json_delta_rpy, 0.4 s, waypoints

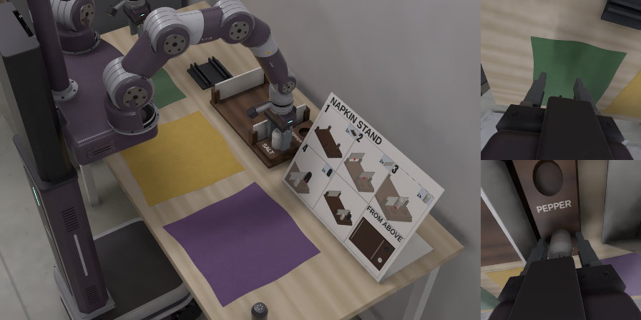R 475 -245 56, -1 0 -100, 1 -100 0, 58. L 301 327 144, 0 0 -100, 0 -100 0, 56. Base. Camera -346 -1374 1404, 36 59 -72, 85 -52 0

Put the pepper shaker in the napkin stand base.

{"right": {"position": {"x": -3.6, "y": -0.2, "z": 33.1}, "rotation": {"roll": 0.0, "pitch": 0.0, "yaw": -0.3}}, "left": {"position": {"x": -0.2, "y": 0.0, "z": 0.1}, "rotation": {"roll": -0.1, "pitch": 0.0, "yaw": 0.0}}, "base": {"forward": 0.0, "left": -0.2, "turn_left": 0.0}}
